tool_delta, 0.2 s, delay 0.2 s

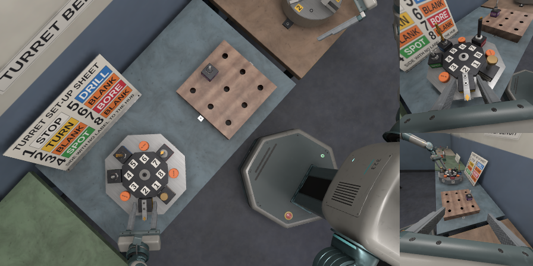R 356 935 421, -75 57 -34, -41 0 91, 128. L -187 1117 -189, -2 76 65, 100 -1 5, 61. Camera 1221, 1 100 6, 100 -1 0

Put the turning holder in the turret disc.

R500500500 L520500418
